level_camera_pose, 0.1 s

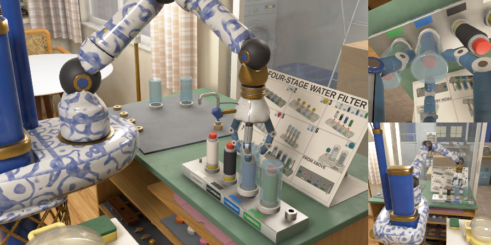R 163 496 1001, 1 100 1, 28 -1 96, 47, tips 0 -32 146, 27 15 147, -28 16 146. Base. Camera 659, 0 38 92, 100 1 0
R541624500501600501528499596047t500500500i500500500m500500500 B500500500

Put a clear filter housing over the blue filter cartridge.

R541624500500600500568500573033t500515495i480489492m519489492
